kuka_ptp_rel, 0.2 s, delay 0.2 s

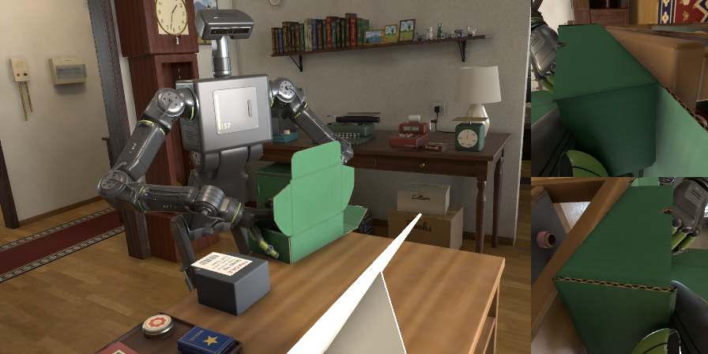R joints 27 45 -44 99 82 -36 -97, 513 -137 26, 72 17 -67, -19 98 4, 29, tips 17 25 124, 21 69 125, 4 69 125, -12 69 121, -28 72 110. L joints 22 37 -55 115 12 -39 -32, 468 64 24, 78 7 -62, -10 99 -2, 0, tips 15 -38 123, 21 -50 125, 4 -50 123, -12 -48 122, -28 -48 109. Torso joints 420. Base. Camera 1386 -718 490, -82 52 -25, 55 83 -7

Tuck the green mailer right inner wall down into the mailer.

R: PTP_REL {A1 0.28, A2 0.38, A3 0.19, A4 0.72, A5 -0.31, A6 -0.37, A7 0.98}
R: GRIP(15.5)
R: SET_thumb({thumb_x -1.2, thumb_y -0.5, thumb_z -0.1})
L: GRIP(0.3)
